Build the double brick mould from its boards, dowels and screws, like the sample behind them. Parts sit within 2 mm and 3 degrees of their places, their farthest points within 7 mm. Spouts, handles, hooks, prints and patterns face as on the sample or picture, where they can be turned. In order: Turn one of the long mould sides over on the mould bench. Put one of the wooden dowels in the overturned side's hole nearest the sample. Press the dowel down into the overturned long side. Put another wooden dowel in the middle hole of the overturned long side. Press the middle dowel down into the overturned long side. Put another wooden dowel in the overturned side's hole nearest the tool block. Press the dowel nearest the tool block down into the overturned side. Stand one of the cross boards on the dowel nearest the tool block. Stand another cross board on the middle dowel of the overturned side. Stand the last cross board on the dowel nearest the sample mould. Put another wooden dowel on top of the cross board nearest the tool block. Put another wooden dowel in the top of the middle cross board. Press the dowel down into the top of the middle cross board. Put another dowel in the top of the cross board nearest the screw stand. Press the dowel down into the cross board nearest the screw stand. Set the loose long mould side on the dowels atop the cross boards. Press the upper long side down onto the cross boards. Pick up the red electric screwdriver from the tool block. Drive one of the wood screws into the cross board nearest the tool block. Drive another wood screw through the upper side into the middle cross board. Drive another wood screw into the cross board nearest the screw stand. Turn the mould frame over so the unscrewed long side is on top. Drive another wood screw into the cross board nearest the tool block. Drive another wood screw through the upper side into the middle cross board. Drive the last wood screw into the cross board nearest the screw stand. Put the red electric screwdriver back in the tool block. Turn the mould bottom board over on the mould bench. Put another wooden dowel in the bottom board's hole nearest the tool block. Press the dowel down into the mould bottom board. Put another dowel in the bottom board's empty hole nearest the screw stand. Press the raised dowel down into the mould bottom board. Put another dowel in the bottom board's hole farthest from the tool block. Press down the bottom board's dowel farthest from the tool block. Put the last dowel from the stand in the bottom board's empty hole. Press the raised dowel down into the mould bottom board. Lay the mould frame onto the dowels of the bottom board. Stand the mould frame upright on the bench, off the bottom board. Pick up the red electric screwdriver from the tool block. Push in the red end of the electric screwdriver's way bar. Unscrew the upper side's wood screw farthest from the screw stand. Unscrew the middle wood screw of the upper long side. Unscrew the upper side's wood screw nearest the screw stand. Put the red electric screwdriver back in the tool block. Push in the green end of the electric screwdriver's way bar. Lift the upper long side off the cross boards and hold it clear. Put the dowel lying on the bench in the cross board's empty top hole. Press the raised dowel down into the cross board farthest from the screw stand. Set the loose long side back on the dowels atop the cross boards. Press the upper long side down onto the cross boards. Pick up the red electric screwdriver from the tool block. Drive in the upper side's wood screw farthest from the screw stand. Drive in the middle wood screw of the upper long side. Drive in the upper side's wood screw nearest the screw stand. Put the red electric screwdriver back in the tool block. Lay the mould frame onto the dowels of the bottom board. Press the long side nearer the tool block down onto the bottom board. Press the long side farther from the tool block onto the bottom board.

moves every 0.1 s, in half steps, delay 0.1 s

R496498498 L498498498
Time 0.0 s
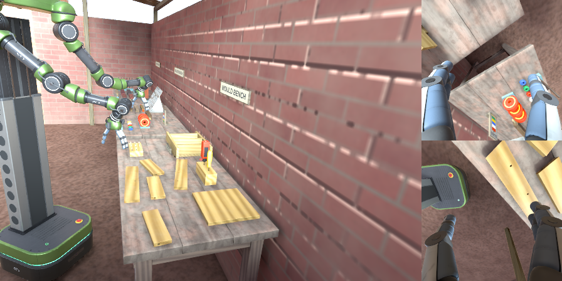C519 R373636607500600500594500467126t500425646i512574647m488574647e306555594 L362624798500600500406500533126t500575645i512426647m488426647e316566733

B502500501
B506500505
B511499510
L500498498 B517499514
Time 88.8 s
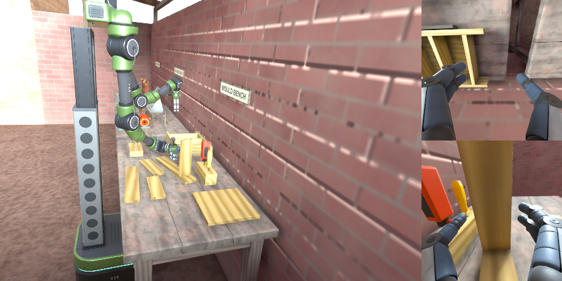C519 R469654626558499419419501442093t500444645i512554647m488555647e393599601 L437620789504600499482502598089t500554646i512447647m488448647e378594721

R519460445509524487500t500501500 L480544371498528496500
R524456430509526485500t500501500 L481544373498530496500
R528454428509528485500 L481544373498530496500
R528452426509528485500 L481546373498530496500
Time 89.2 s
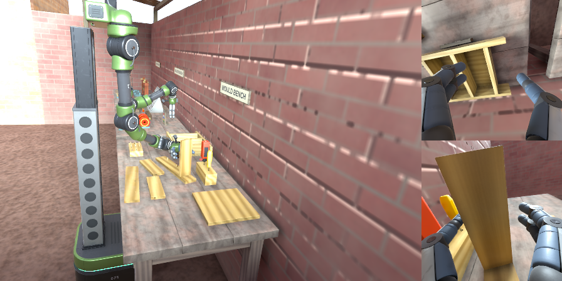C519 R472648617546500411412510454094t500444645i512555647m488555647e393599599 L434628766505600497499503600090t500554646i512447647m488447647e365599707

R530450428509526485500 L481546373498528496500
R528450428509526485500 L481546375498528496500
R528450428509526485500 L481544375498528496500
R528448426509526485500 L481544375498530496500
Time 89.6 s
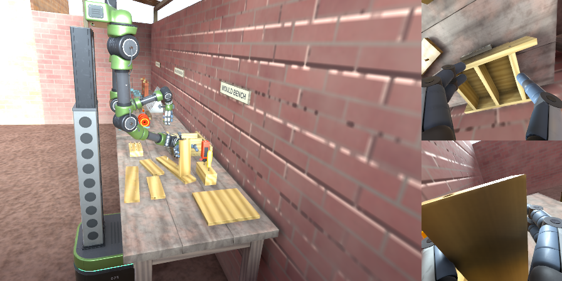C519 R477639605531502405407520470094t500444645i512555647m488555647e391600597 L431636744507600495517503599090t500554646i512447647m488447647e349599698

R530448426509526485500 L481544373498530496500
R530448426511526485500 L481544373498530496500
R530450426511526485500 L481546373498528496500
R530450426511526485500 L481546375498528496500
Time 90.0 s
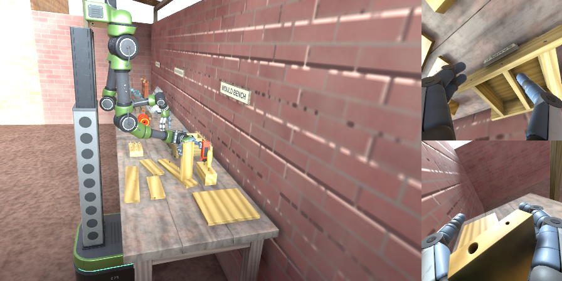C519 R482629590514507401405531489095t500444645i512555647m488556646e392600597 L428645720508599494536503593090t500554646i512447647m488447647e332597698

R530452426509526485500 L481546375498530496500
R530452426509526487500m500498500 L483546375498530496500
R530454426509526487500m500498501 L483546373498530496500
R530454426509526485500 L483546373498528496500
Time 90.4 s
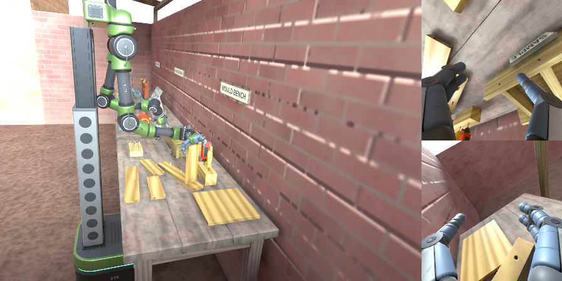C519 R487622579500512401407537504094t500444645i512555647m488555646e395599598 L425652701509599492550502586090t500554646i512447647m488447647e327595705

R530456426509526485500 L481546373498528496500
R530460424509526485500 L481546373498528496500
R530462424509526485500 L483546373496530496500
R528464426509526485500m500501499 L483546373496530496500
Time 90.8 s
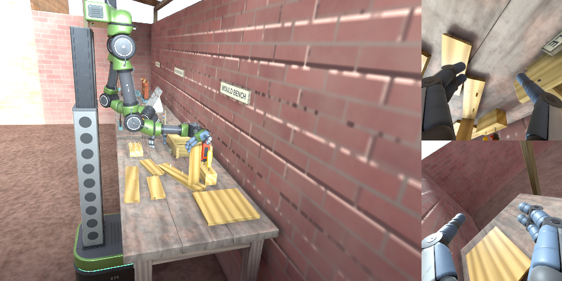C519 R493614564484519403414545523094t500444645i512555647m488554647e404599600 L422662676510599490566501575090t500554646i512447647m488447647e333596715

R528466426511526485500 L483544373496530496500
R528470426511526485500 L483544373498528496500
R528472426509526485500 L483542379498528498500
R526478430509526487500 L485538389498526498500
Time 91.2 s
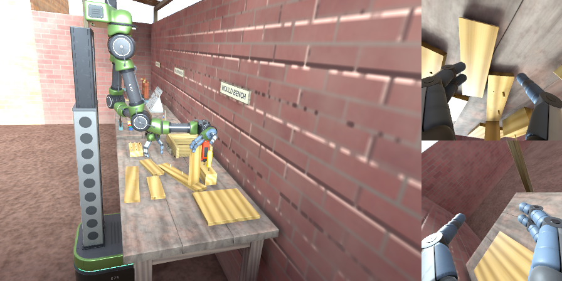C519 R497609551471527408423550540094t500444645i512555647m488555646e415596599 L419669654510599488578500562090t500554646i512447647m488447647e343598713

R517484451506518492500 L490526424
R509490475
L497502490498502500500
hold
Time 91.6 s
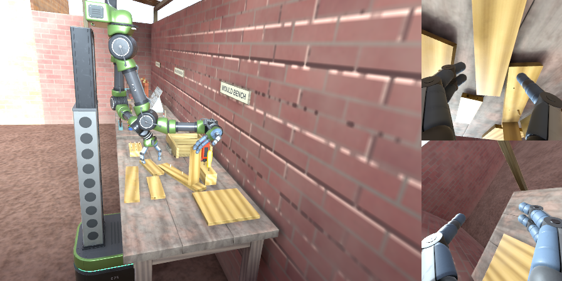C519 R500608545464531412428552547094t500444645i512555647m488555646e421595598 L418673645509599487583500556090t500554646i512447647m488447647e347599710

R496498502
L498500500
hold
R498500500
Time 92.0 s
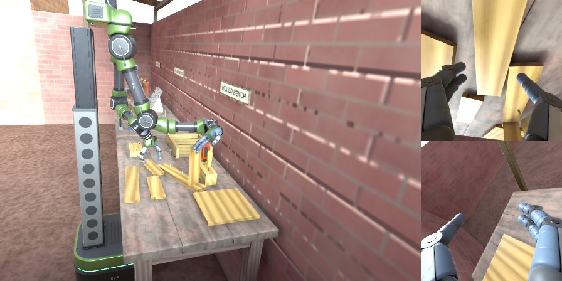C519 R500608545464530412428552547094t500444645i512555647m488555646e421595598 L418673645509599486583500556090t500554646i512447647m488447647e347599710

R496500502
hold
hold
hold
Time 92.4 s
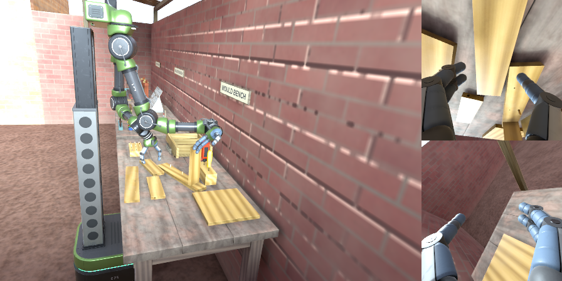C519 R500608545464530412428552547094t500444645i512555647m488555646e421595598 L418673645509599486583500556090t500554646i512447647m488447647e348599710

hold
L498526502
L498550504
L500560504500500498500
L500550504
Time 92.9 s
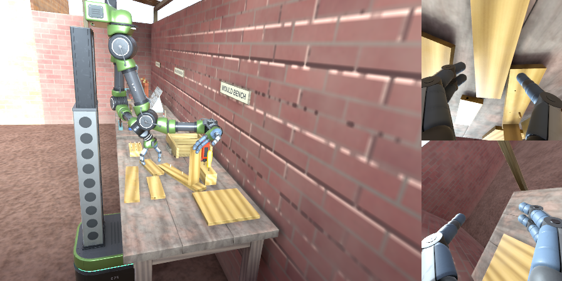C519 R500608545464530412428552547094t500444645i512555647m488555646e421595598 L418677645509599486583500556090t500554646i512447647m488447647e348599709

L498532502
L496526502
hold
hold
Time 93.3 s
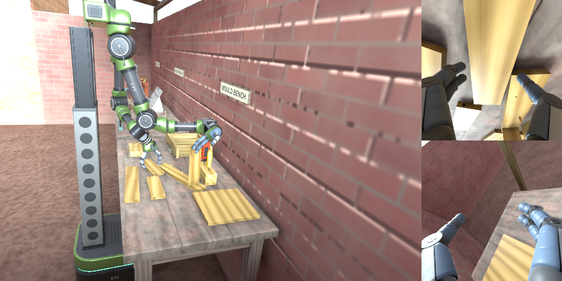C519 R499608545465530412428552547094t500444645i512555647m488555646e421595598 L418681645514598487582495557090t500554645i512447647m488447647e349599708

hold
Lt500500502
Lt500492502i500505500m500505500
Lt500493501
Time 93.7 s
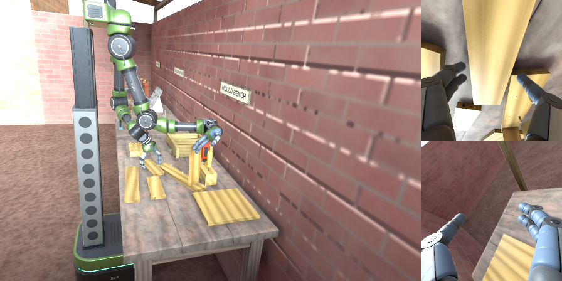C519 R499608545465530412428552547094t500444645i512555647m488555646e421595598 L418681645515598488582495557090t500554645i512447647m488447647e349599708

hold
Lt500493501i500505500m500505500
Lt500493501i500505500m500505500
Lt500492501
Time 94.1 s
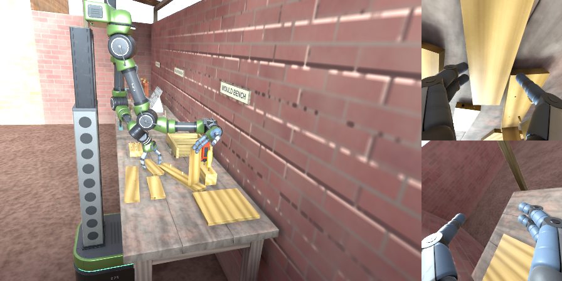C519 R500608545465530412428552547094t500444645i512555647m488555646e421595598 L419681645515598488582494557083t500552644i512452647m488452647e349599708

Li500499500m500505500
Lm500505500
Lm500499500
Lm500499500
Lt500497502
Lt500491502i500505500m500505500
Lt500490501m500506500
Lt500489501i500506500m500506500
Lt500490501i500503500
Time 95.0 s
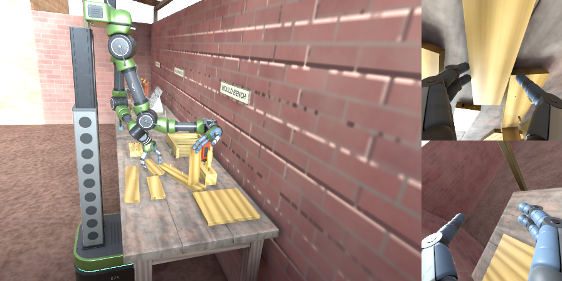C519 R499608545465530412428552547094t500444645i512555647m488555646e421595598 L419681645515598488582495557080t500552644i512455647m488456647e349599708

hold
hold
hold
hold
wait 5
